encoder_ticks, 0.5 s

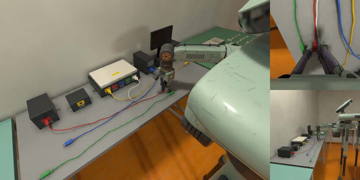R joints 93 105 -81 130 104 -90 135, 547 -172 23, -1 -8 -100, 99 -11 0, 12. Torso joints 561. Base. Camera 136 326 591, 62 -41 -67, -60 -80 -6
3102,3239,1125,3526,3227,1018,3580,12,561,0,0,2048

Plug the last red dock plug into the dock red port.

3076,3253,1214,3484,3292,961,3426,0,562,0,0,2048
